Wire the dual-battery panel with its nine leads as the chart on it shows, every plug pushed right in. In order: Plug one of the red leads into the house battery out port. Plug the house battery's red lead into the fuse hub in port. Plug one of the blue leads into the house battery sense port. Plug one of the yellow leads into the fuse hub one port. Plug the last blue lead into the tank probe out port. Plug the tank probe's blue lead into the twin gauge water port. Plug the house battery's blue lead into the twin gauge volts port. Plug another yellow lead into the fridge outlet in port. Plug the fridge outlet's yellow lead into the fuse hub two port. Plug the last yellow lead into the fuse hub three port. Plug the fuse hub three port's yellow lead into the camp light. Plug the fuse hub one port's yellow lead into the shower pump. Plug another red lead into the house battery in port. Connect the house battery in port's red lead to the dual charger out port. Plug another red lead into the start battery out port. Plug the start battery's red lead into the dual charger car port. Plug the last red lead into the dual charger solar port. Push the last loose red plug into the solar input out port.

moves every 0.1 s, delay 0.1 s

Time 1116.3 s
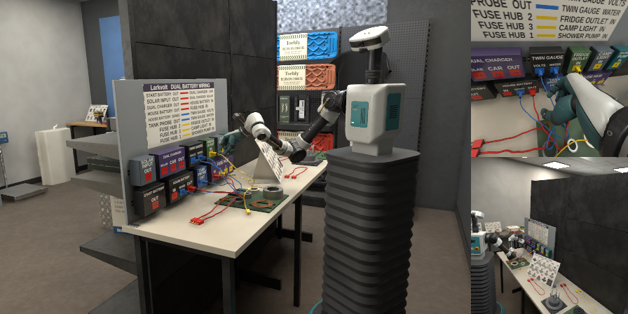C513 R486588664453585475445494583016t515525624i515568625m507544574r490540566l478540559e580594692

B488493500
B479488500
B471484500
B465481500
B461479500
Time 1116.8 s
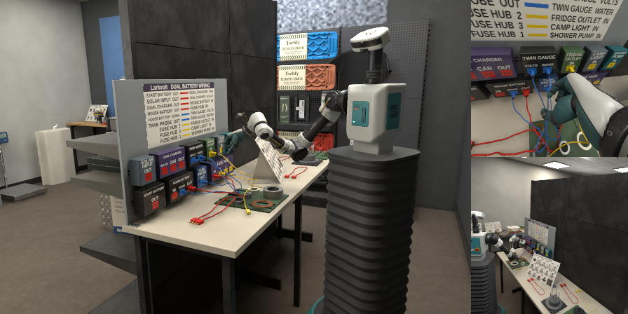C513 R491589674453585475445494583016t515525624i515568625m507544574r490540566l478540559e584593701

B460478500
B462479500
B465480500
B472484500
B479488500
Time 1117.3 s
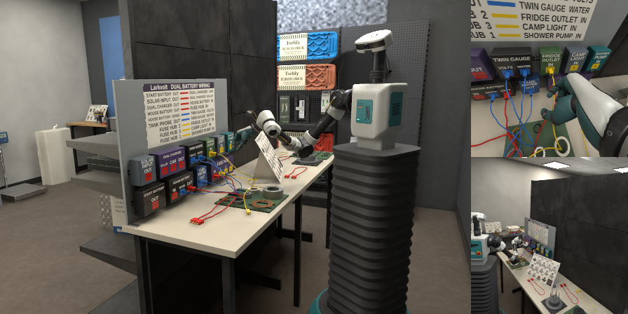C513 R503588695453584474445494583016t515525624i515568625m507544574r490540566l478540559e595594720

B488493500
hold
hold
hold
hold
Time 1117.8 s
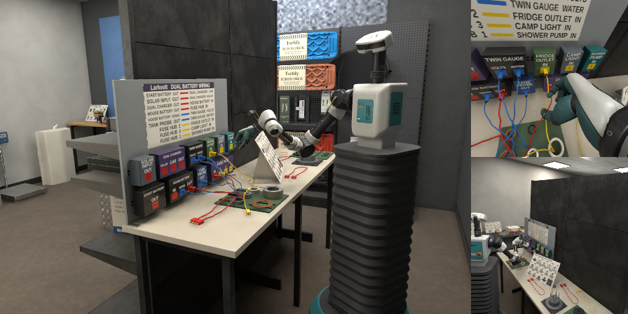C513 R504588698453585475444494583016t515525624i515568625m507544574r490540566l478540559e598594725

hold
hold
hold
hold
hold
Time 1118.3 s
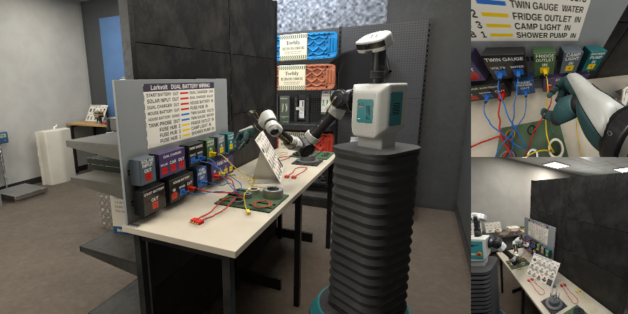C513 R505588699453585475445494583016t515525624i515568625m507544574r490540566l478540559e598594726

hold
hold
R501501494500497499500
R501503488500493498500
R501507479500488497500
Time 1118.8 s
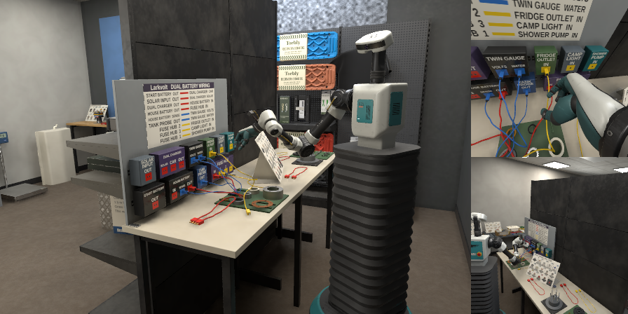C513 R505589697454585473442495582016t515525624i515568625m507544574r490540566l478540559e598594726

R501510471500484496500
R502514461501479495500
R503515455501475495500
R504518451500472495500
R505520450500471496500
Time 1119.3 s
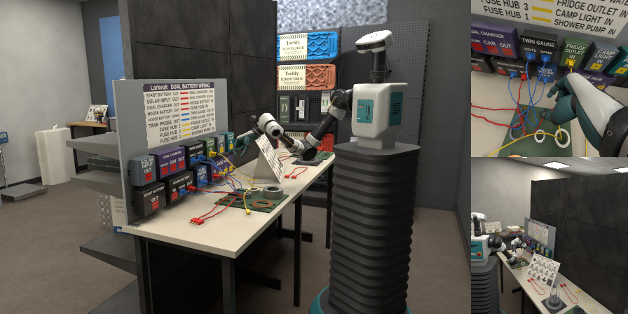C513 R506596680472588462419499559016t515525624i515568625m507544574r490540566l478540559e599597718

R506523449499471497500
R506526450499471499500
R506531451499472500500
R506536452498473500500
R506541455497475500500
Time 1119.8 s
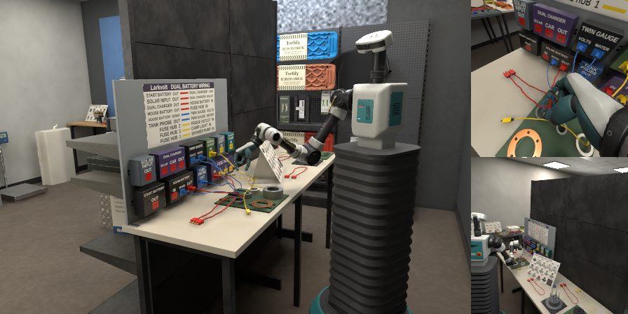C513 R510609656496589454401503514016t515525624i515568625m507544574r490540566l478540559e602601706

R505542461497478501500
R504540468497482502500
R504535474497486502500
R503527481497490502500
R503519488498494502500
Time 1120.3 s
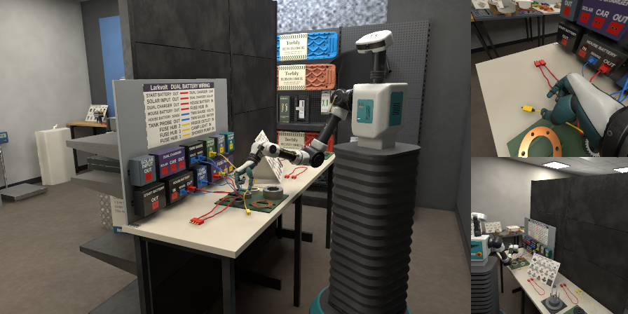C513 R512628639510586451402501482016t515525624i515568625m507544574r490540566l478540559e604603698

R502509494
hold
hold
R502499500500500500500
hold
R502502496
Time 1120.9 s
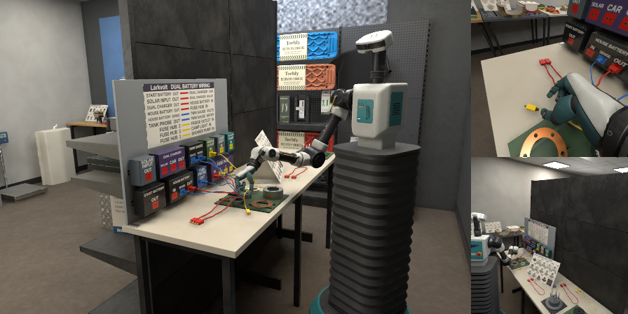C513 R513632636511586450402500478016t515525624i515568625m507544574r490540566l478540559e605603696

R503508490
R505514484
R505517482
R505517482
R505517482
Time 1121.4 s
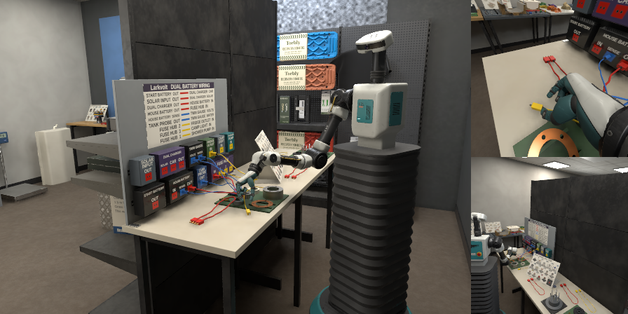C513 R514639631511586450402500478016t515525624i515568625m507544574r490540566l478540559e607604691

R504517486
R503517492
R501515498
R501512500
R501509500
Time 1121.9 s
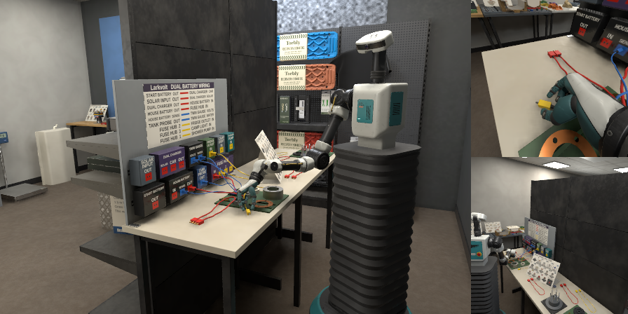C513 R515647626511586450402500478016t515525624i515568625m507544574r490540566l478540559e608604686

R501506500
R502503499
hold
hold
R501499500
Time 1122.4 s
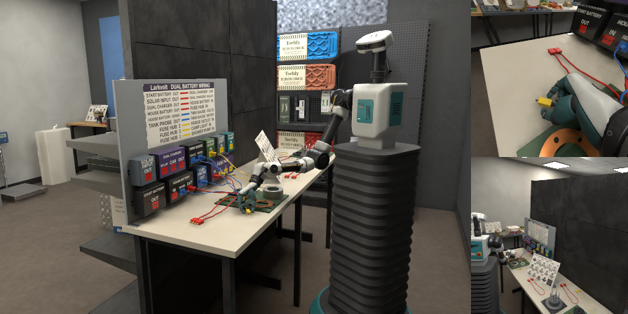C513 R515650626511586450402500478016t515525624i515568625m507544574r490540566l478540559e608604686

hold
Rt500504500i500496500
R501498500501500499500
Ri500496500
Rt500504500i500495500
R501498500500500499500
Rt500503500i500495500
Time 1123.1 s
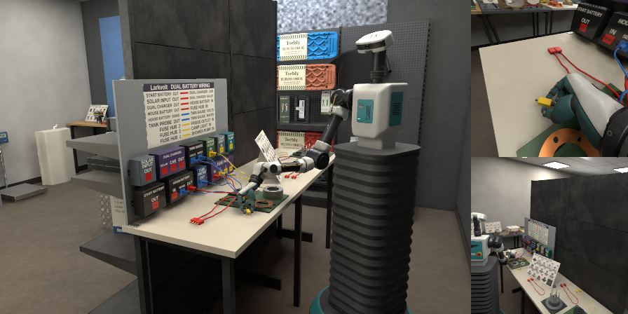C513 R515650626512586450402501478008t515530624i515563625m507544574r490540566l478540559e608603686

Rt500503500i501495500
Rt500504500i501497500
Rt500508498i501491497m500499499r500500499l501500500
Rt502518494i503482493m500500497r500500497l501500498
Rt503526489i505475488
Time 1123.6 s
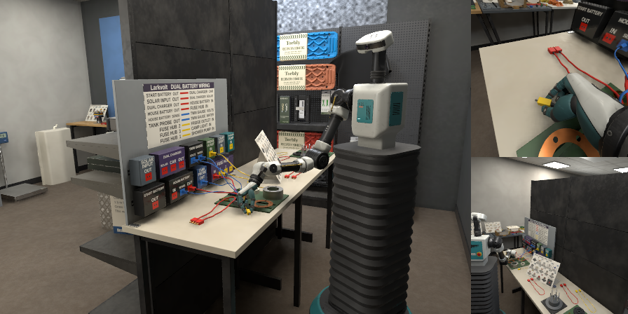C513 R515650626513586450402502478004t515532624i516559626m507544574r490540565l479540559e607603686

Rm500500497r500500497l501500497
Rt503526489i505474488m500500497r500500497
R501494499m500500497l500500498
R501490499m500500497r500500497l500500498
R501485499
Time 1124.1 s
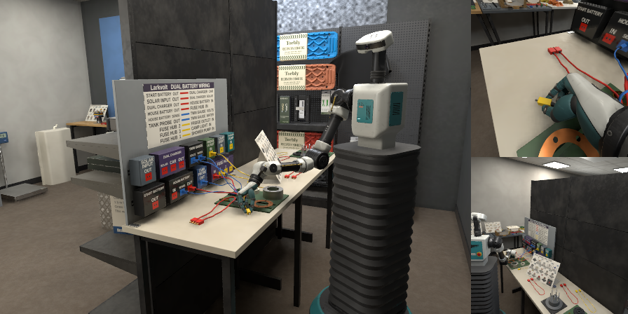C513 R515649626513586450402502478002t515534624i516558625m507544569r490540561l479540555e607603686

R502482500t503525490m500500497r500500497l500501498
R502481500
R501482500m500500497r499501498l500501498
R501488500
R501494500m500501497l500501498
